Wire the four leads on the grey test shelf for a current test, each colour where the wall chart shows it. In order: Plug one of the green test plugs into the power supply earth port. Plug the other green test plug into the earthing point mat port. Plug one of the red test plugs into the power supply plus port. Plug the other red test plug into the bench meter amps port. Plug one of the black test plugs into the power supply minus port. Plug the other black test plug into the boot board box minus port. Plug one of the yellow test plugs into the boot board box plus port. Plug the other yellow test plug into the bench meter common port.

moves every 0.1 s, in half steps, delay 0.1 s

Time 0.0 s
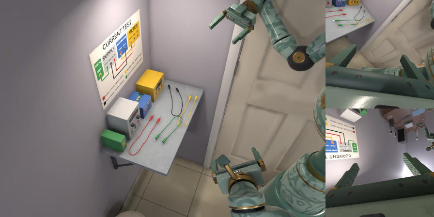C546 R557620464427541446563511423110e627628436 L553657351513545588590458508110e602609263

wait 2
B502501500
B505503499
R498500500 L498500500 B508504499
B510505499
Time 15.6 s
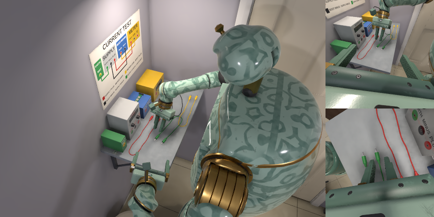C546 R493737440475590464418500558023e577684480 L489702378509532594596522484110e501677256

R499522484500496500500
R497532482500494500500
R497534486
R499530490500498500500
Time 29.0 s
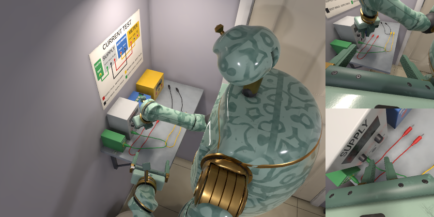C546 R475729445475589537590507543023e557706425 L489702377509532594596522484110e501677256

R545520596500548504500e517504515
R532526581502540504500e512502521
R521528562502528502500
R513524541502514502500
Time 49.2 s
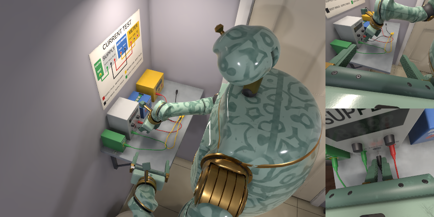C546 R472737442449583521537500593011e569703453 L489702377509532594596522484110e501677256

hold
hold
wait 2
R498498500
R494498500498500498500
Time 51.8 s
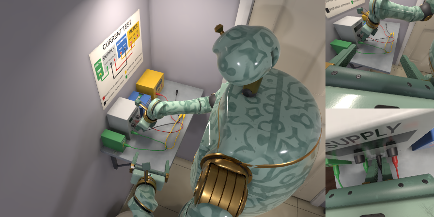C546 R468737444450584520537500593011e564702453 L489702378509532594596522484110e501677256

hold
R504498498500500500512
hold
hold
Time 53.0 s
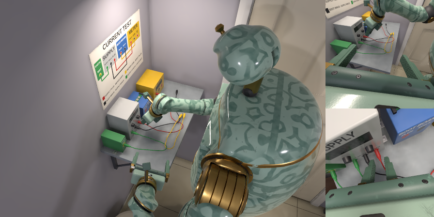C546 R478730452458585532561501579023e569704449 L489702377509532594596522484110e501677256

R564490587498556496500
R563494591498552498500e515506489
R561498593498546498500e514502503
R559498595500542498500e510500507
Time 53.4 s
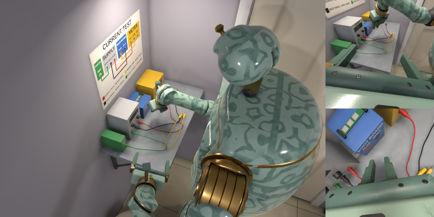C546 R491728470475587543587501549023e572706444 L489702377509532594596522484110e501677256

R557500593500540498500e507496511
R555504592498538498500e505494514
R555508592498538498500e503494518
R555510592498538498500e502494522
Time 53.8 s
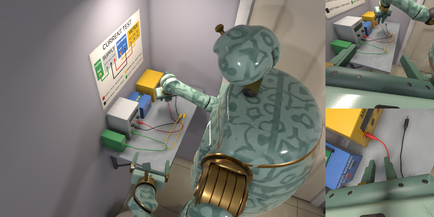C546 R503729491489588547598501522023e574706446 L489702377509532594596522484110e501677256

R555514590498540500500e500492526
R554518586500538500500e500490528
R546520576500530500500e504488528
R539522561500522500500e508488527
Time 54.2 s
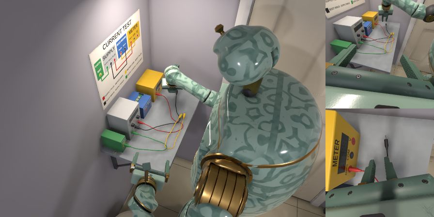C546 R514733510503588547600500494023e574704451 L489702377509532594596522484110e501677256

R531518544500514500500
R520514528500506500500
R509508513
hold
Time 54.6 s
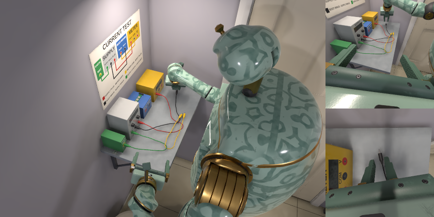C546 R520737519507589546599500486023e576702456 L489702377509532594596522484110e501677256

hold
hold
R502512504
R503524508
R503530510502498500500
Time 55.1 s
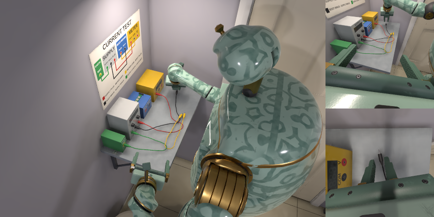C546 R520738519507589546599500486023e577702457 L489702377509532594596522484110e501677256

R503532508
R502528504500498500500
R500522500
R500514500
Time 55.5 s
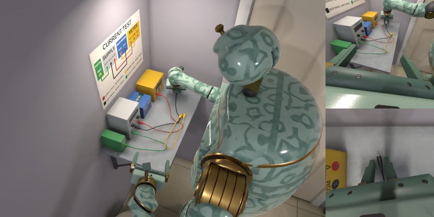C546 R520745521506588546599500487023e578701458 L489702377509532594596522484110e501677256

R502508500500500500477
hold
hold
hold
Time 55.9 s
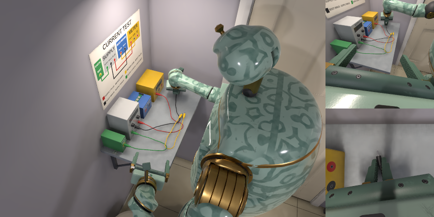C546 R520747521506588546599500487011e579701458 L489702377509532594596522484110e501677256

R500496500
R496474496500498500500
R491450489500490502500e506500502
R484440477500470500500e522496506
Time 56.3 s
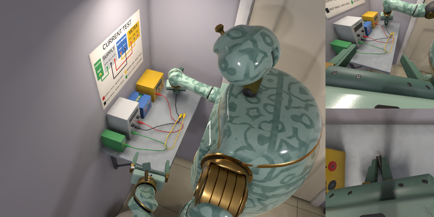C546 R519743520505588546599500489011e579701458 L489702378509532594596522484110e501677256

R477442466500450500500e535492511
R469452454500440500500e541490511
R464466441500436500500e539490513
R457478431500436500500e533488513
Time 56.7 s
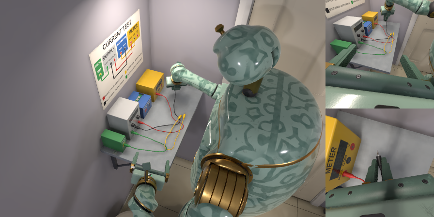C546 R515732513490588546598500520011e585700460 L489702377509532594596522484110e501677256

R454488422500436500500e527488514
R452498420498436500500
R452508422498436500500
R453514430498436502500
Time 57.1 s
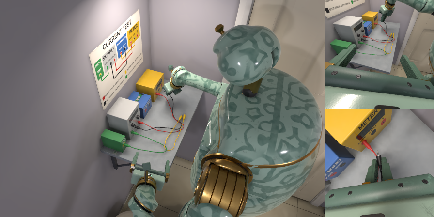C546 R506729497471588538578499563011e591698462 L489702377509532594596522484110e501677256

R455520438498438502500
R454528450498450502500
R453530464500466502500
R459524483500482500500
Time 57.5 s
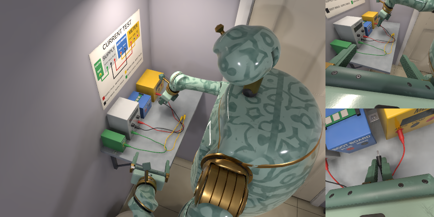C546 R496734484458588521545500589011e591695466 L489702377509532594596522484110e501677256

R468514498
hold
R494500502
R500500500
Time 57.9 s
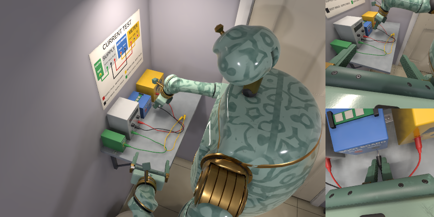C546 R489737482456588518537500593011e585696466 L489702377509532594596522484110e501677256

hold
hold
R496500498498502498500
R492500497496502494500
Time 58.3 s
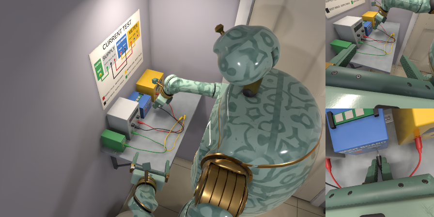C546 R489737482456588518537500593011e585696466 L489702377509532594596522484110e501677256

R490500501
R488500503
R488500505
R490498505
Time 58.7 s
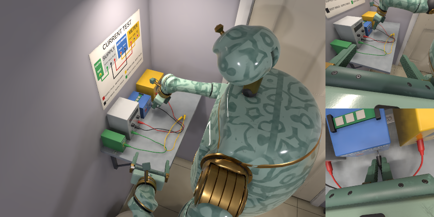C546 R487738482459589517538500592011e581697466 L489702377509532594596522484110e501677256

R492500505
hold
hold
hold
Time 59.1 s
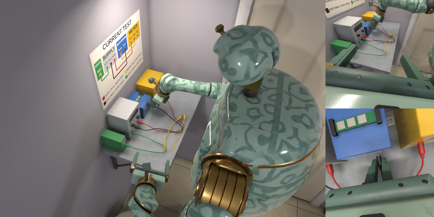C546 R485737483459589517538500592011e580696466 L489702377509532594596522484110e501677256

hold
R496500504
R490500505
R481500509
